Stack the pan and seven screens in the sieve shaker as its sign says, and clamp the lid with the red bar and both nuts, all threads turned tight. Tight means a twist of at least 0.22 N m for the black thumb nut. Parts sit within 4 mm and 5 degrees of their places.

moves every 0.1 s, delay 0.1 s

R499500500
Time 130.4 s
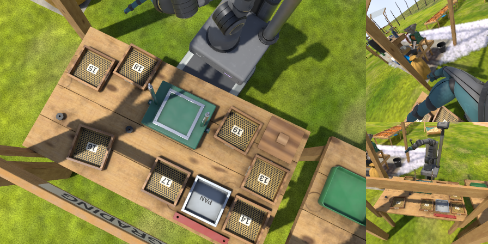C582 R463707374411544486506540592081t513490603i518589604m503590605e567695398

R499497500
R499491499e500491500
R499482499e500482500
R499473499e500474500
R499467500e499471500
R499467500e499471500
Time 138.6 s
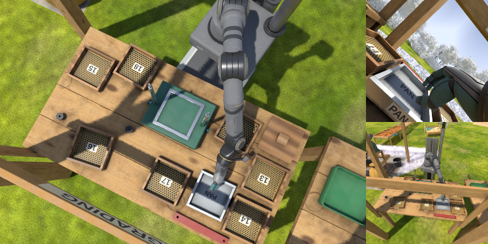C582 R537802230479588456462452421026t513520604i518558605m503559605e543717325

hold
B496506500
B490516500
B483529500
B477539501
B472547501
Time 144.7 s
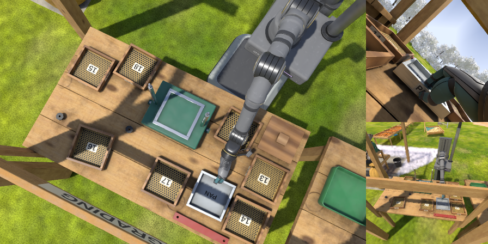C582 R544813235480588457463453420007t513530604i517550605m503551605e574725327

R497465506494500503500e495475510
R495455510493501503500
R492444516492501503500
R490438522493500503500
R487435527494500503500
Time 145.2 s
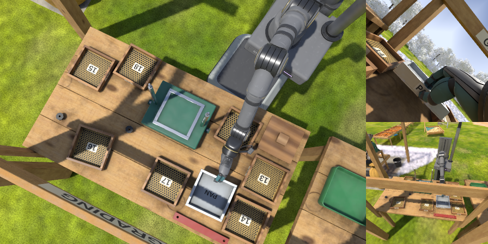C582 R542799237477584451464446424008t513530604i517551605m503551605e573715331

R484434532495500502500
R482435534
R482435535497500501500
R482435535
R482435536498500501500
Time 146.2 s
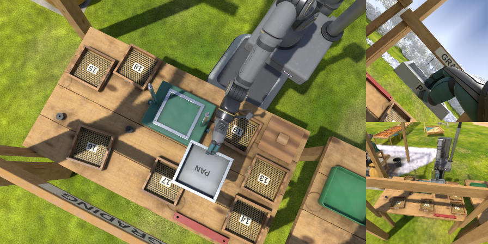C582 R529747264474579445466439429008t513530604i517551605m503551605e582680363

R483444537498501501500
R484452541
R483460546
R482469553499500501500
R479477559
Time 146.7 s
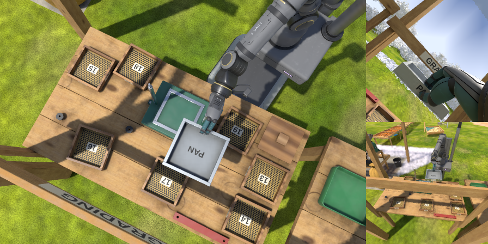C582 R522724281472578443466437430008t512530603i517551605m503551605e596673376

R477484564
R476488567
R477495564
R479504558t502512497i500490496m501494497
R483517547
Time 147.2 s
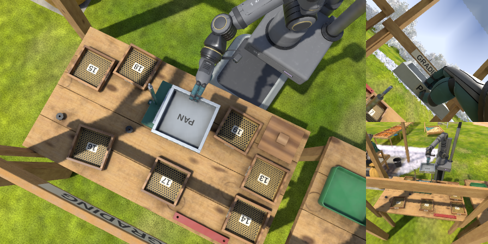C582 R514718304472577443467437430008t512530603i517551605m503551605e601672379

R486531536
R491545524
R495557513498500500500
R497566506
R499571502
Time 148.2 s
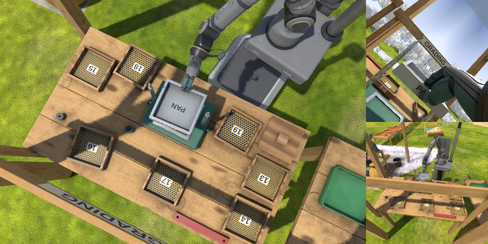C582 R509765319471576442466435432008t512530604i517550605m504551605e569684381

R500567500
R501559500
R501549500
R501536501499501500500
R501524501
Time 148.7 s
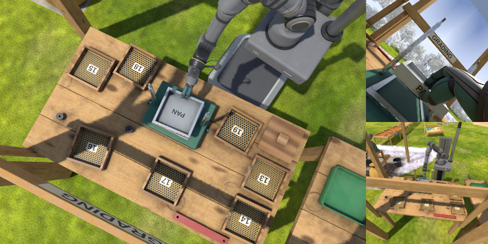C582 R509788319471576442467435432008t512530604i517550605m504551605e555698381

R501514500
hold
hold
R500499500
hold
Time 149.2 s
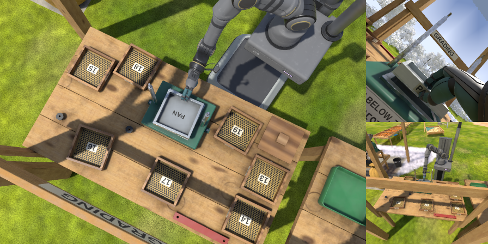C582 R509795319471576441466435432009t512530604i517550605m504551605e551704380

Rt503512496m500493497
R500499500498500501500
R501500500494502503500
R501502500491504504500
R501505501491504504500
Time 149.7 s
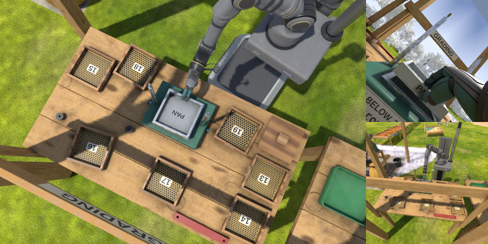C582 R509795319470574440466433434008t513530604i517550605m504551605e551704381

R501507501
R502507503
R503506505500500500500
R503504507503500499500
R503501506507500497500
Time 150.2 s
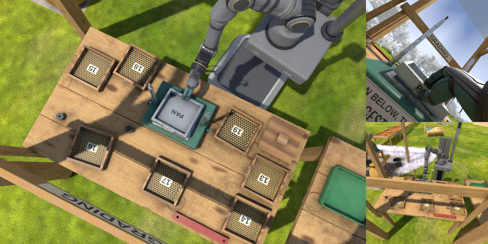C582 R510798320466569436466428440008t513530604i517551605m504551605e548709382

R501499502512500494500
R500499498515500493500
R498499496511500494500
R498500496t502509497i500493498m500495497
R499500498501500499500t501503499i500498499m500498499
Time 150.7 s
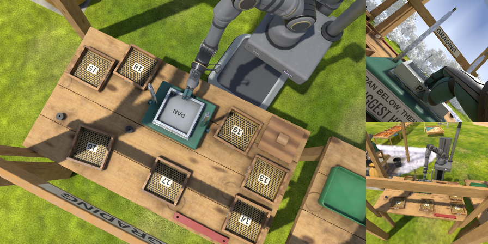C582 R510799320472581449461441429008t513530604i517550605m504551605e552702379

Rt500499500i500501500m500501500
Rt500499500i500501500m500501500
Rt500498500i500502500m500502500
Rt500497500i500502500m500502500
Rt500495500i500504500m500504500
Rt500494500
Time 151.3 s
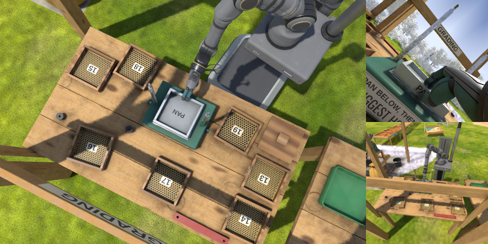C582 R510799320472581449461441429015t512526604i518554605m504554606e552702379

Rt500493501
hold
Rt500497501
Rt501500500
Rt500502500
hold
Rt500501500
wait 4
R500500499
hold
hold
R500497499t500498500i500502500m500502500
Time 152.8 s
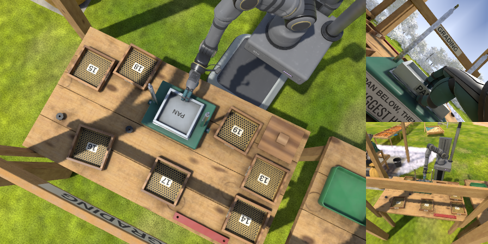C582 R510799320472581449461441429022t513522605i518557605m504557606e552702379

R500492499m500501500
R502485498500499499500i500501500
R505479496500499498500
R512476490500498496500t500501500
R521475483500497495500t500501500
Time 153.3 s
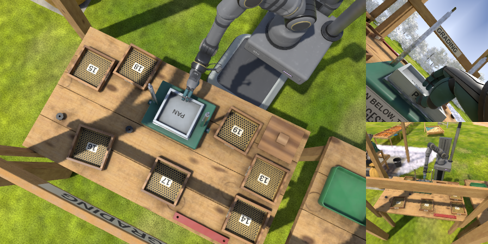C582 R511794319473581448461442429025t512520605i518558605m504558606e554699379

R533480475500495493500
R542486468500494492500
R549493463500494491500
R552498460500494492500
R554503459500495492500
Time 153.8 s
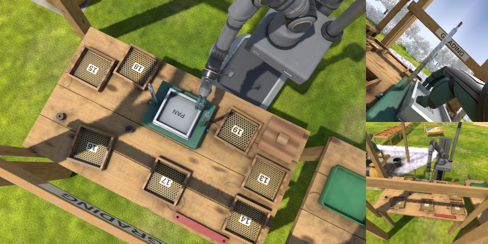C582 R528787306486584447460446426025t513521605i518558605m504558606e562691374

R555506458500496493500
R556508458500496494500
R556509458500496494500
R555509458500496494500e501510473
R555510459500497494500e501512472
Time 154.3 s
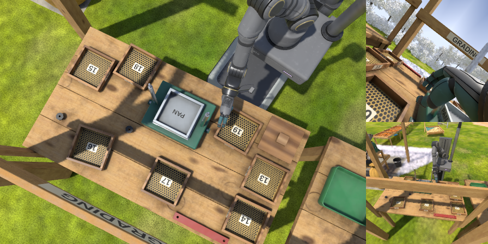C582 R551791289497584446460450423025t513521605i518558605m504558606e564692364

R555510458500497494500
R555510459500497494500
R555510459500497495500
R555510459500497495500
R555510459500497495500
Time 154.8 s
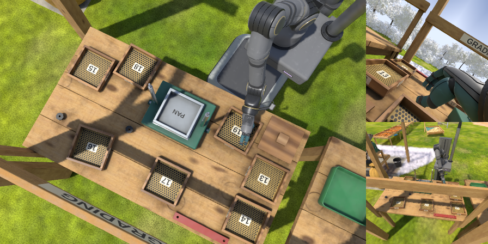C582 R574795271506584446459453422025t513521605i518558605m504558606e566698350

R555510459500497495500
R553511460500498496500
R551512463500498496500
R543512469
R534512475500499497500
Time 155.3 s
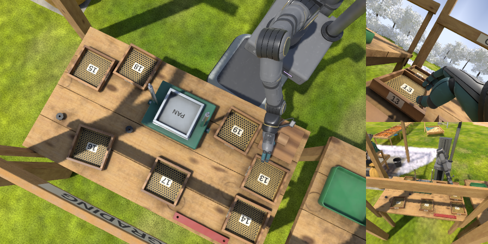C582 R593799257512584447459455420025t513521605i518558605m504558606e571705338

R522510483
R513508490
R506505496
hold
hold
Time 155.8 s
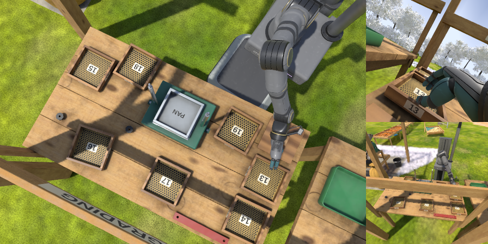C582 R601803251514584447458456420025t513521605i518558605m504558606e575711332

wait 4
R499499501
hold
hold
hold
R499503500499499500500e495506500
R499508501
R499514501
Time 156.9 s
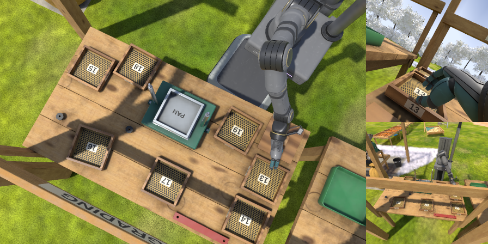C582 R601803251514583447459456420025t513521605i518558605m504558606e575712332

R499519501
R499521501
R499521501500500499500t500504500i500497500m500496500
R499517500t500506500i500495500m500494500
R500512500i500495500
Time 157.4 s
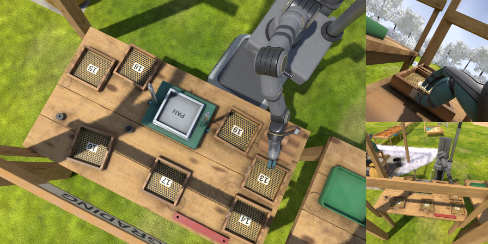C582 R601812251515583446459456420019t513524605i518556605m504555606e573720329

R500507500t500506500i500495500m500494500
Rt500505500i500495500m500494500
Ri500495500m500494500
Rt500499500i500498500m500494500
Rt500504499i500497499m500498499
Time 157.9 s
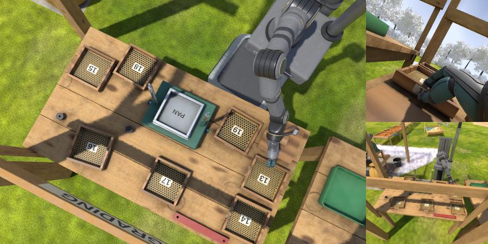C582 R601814251515583446459456420009t513527605i518551606m504547607e573721329

Rt501510497i500494498m500497498
Rt501517495i499491497m500496497
Rt501517494i499490496m500495497
Ri499489496m500494497
hold
R499497501
R500494501
R500487501499500501500
R500478500
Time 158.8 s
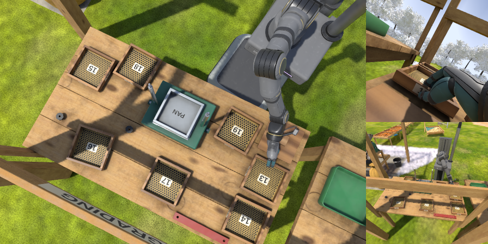C582 R601813251515583447459456420006t513530605i517550606m503548606e573721329

R499466500497500501500
R500455500497500501500
R500444501495500502500
R500436501495500503500
R499431502494500503500e508452529
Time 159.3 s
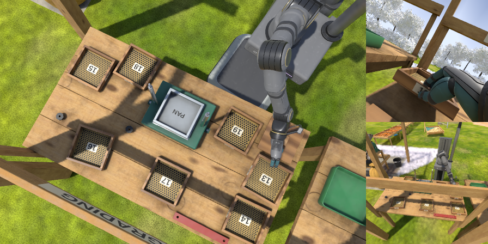C582 R601797251514581444460453422006t514530605i517551606m503548606e575706335

R499429502494500503500
R496431504494500503500t499515495
R492434507494500503500
R484439513494500503500
R476444518494500503500
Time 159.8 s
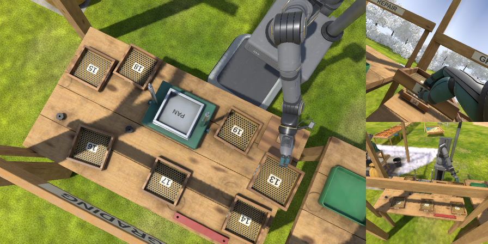C582 R600769252511577438462445426006t514530605i517551606m503548606e581687350

R467451524494500503500
R459457529494500503500
R453461532494500503500
R449463532495500503500
R447464530496500502500
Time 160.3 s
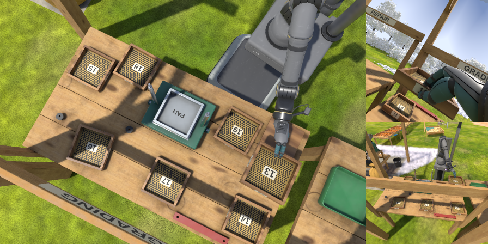C582 R587751261508573432464439430006t513530605i517551606m503548606e589677365

R445465527t498515494
R444464523498500501500
R442463519
R441462516
R440461515
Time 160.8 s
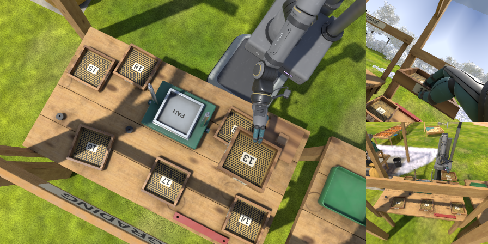C582 R565737272507571429465435432006t513530604i517551606m503548606e601673375

R441462516
R442465519
R445470525
R447476532
R451483539499499500500
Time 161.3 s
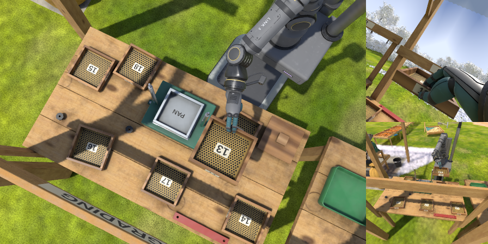C582 R542722279507571429465435432006t513530604i517551606m503548606e598673377

R454489547
R457494553
R459497557
R461501557e481505515
R464506554
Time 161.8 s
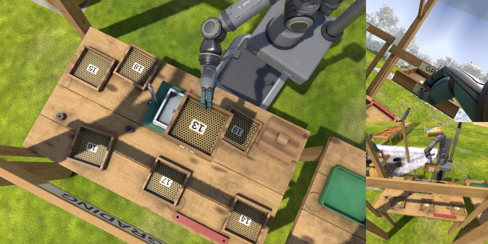C582 R523717298507570429466435432006t513530604i517551606m503548606e592674380

R468515548
R474524539
R480537528
R486548519
R493559510
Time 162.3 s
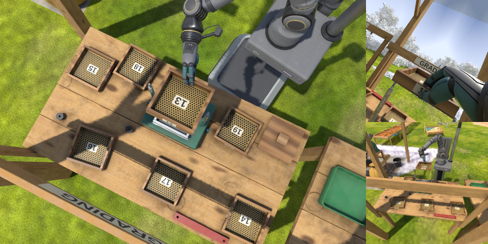C582 R511724317507570429466435432006t513530604i517551606m503548606e582677386

R497565504
R499569501e463525511
R500571500501499501500e461529511
R500571500t498514495i500488495e461534511
R500571500
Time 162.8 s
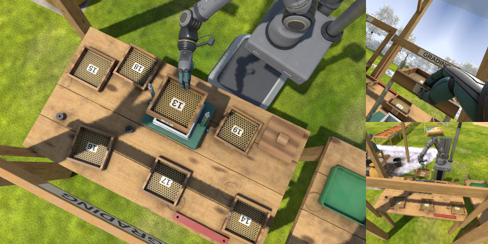C582 R509751319507570429466435432006t513530604i517551606m503548606e568686390

R500568500500500500500
R500564500
R501555500
R501545500t500514495i499489496m501492496
R500534500
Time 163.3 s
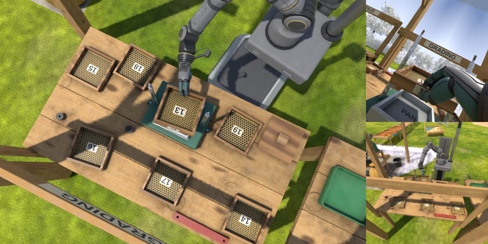C582 R509780319508570429467435432007t511530604i518550605m503548606e552704393

R500522500
R500513500
hold
hold
hold
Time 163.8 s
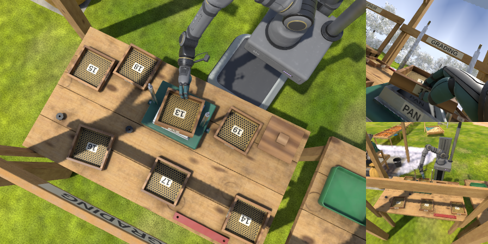C582 R509788319508571430467435431007t511530604i518550605m504548606e550708393

Rt501514495
hold
hold
hold
R500499499
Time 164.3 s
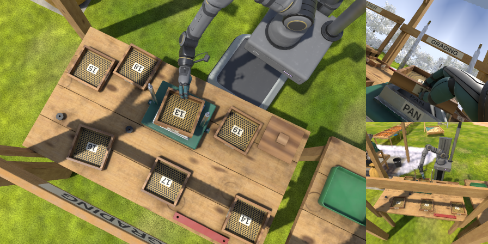C582 R509788319508571430467435431007t512530604i518550605m504548606e550708393

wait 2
R501499499499501500500t502515495
R501499499499503499500
R501500499499506498500
R500500499499508497500
R501500499500507497500
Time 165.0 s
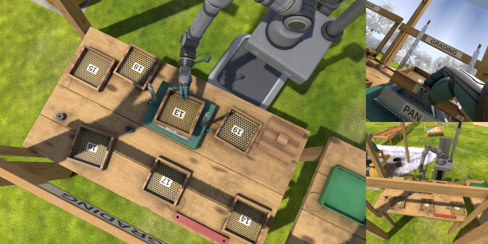C582 R509788319506570429464435433007t513530604i518550605m504548606e550708393

R501500499500506497500
hold
hold
hold
hold
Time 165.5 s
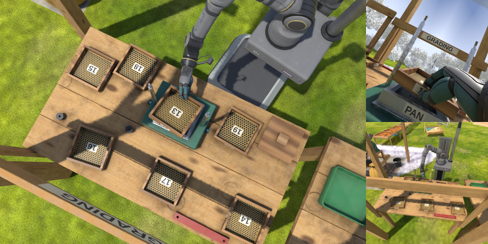C582 R509788319504570429457437436006t514530605i518550605m504547606e550707394

R499499500499498501500
R499499500499496502500
R499499500500494503500
R499499500500492504500
R499499500500492504500t499515495m500494497
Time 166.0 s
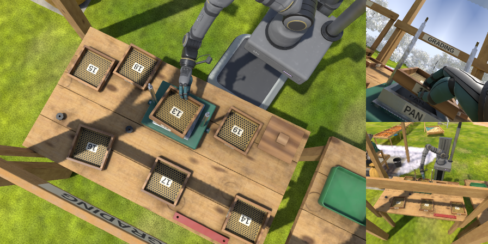C582 R509788319506570429462436433006t514530605i518550605m504547606e550708393

R499499500500493503500
hold
hold
R500499500499499501500
hold
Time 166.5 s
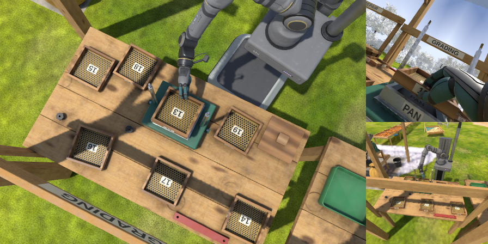C582 R509788319508571430468435431006t514530605i518550605m504547606e549709392

hold
hold
R500504500500501500500
R500507500
R501509502e498507505
R503507505500500500500
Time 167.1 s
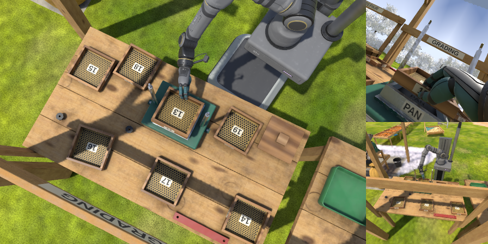C582 R509789319508571430468435431006t514530605i518550605m504547606e549710392

R503505506503500499500
R503502506507500497500
R501501502512500494500t498515495
R500500499515500492500
R499499497
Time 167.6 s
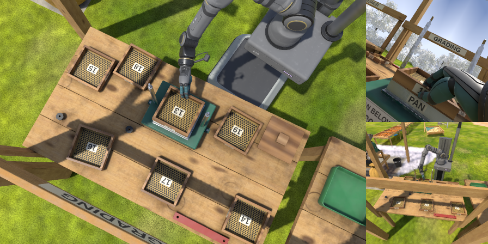C582 R510792321510575435466441427006t513530605i518550605m504547606e550708392

R499500496t499511497i499491497m500495498
Rt500504499i500497499m500498499
Rt500499500i500501500m500501500
Rt500499500i500501500m500501500
Rt500498500i500501500m500502500
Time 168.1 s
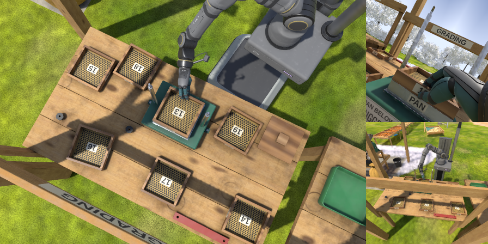C582 R510792320514580442463450422008t514529605i518551606m503548606e551705389

Rt500497500i500502500m500502500
Rt500494499i500505499m500507499
Rt499493499i500506499m500507499
Rt499496500i500503500
hold
hold
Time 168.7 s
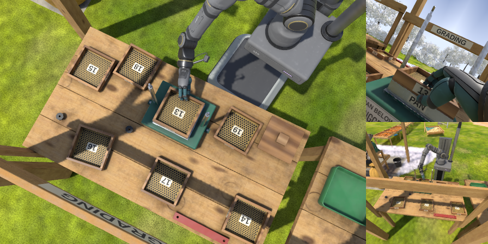C582 R510792320514580442463450422023t513522605i518557606m503557605e551705389

Ri500499500
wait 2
R500496500t500498500i500502500m500502500
R500492500t500499500
R502484499
R505478497
R512474492501501501500
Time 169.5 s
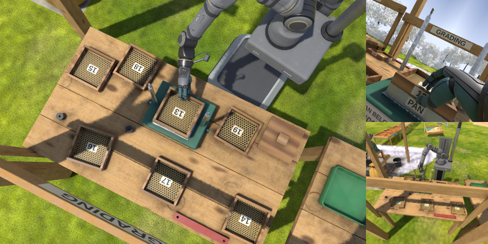C582 R510789320514580442463450422025t512521605i518559606m503559605e552704389

R521474487501501502500
R534479480502502503500
R545485474502502504500
R553492467502503504500e520478492
R556498463502503504500
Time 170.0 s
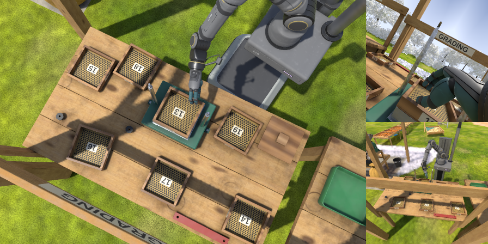C582 R521780313510582443463450422026t512521605i518559606m503559605e560693387

R553503458503503504500
R549506454503502504500
R542508447503502504500
R536510443503502504500
R532512440502503504500
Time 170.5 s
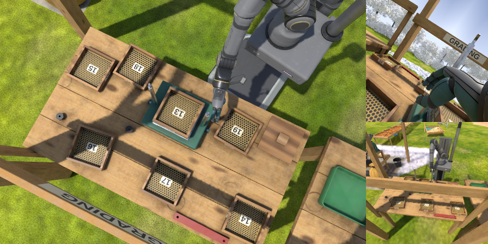C582 R542782292502584446463451421026t512521605i518559606m503559605e563689376

R530513438502503504500
R530513437502503504500
R529513437502503504500
R529513437502503504500
R529513437502503504500
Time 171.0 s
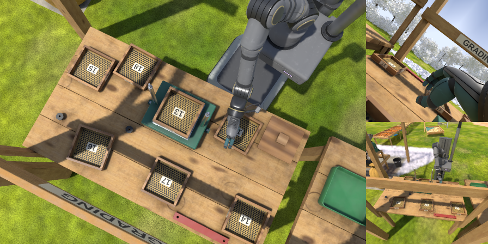C582 R553787269496586449463451421026t512521605i518559606m503559605e564694360

R529513437502503504500
R529513437502503505500
R529513437502503505500
R529513437502503505500
R528513437502503504500
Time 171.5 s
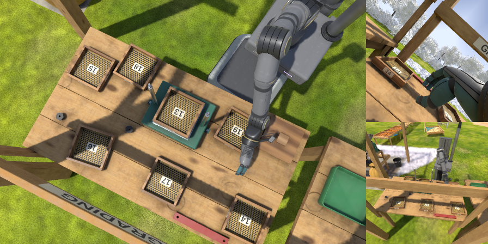C582 R565793243489587452463452421026t512521605i518559606m503559605e571704339

R528513437502503504500
R527513439502503504500e537543464
R526513442502503505500e537548469
R522513451e534548475
R517513461501502503500
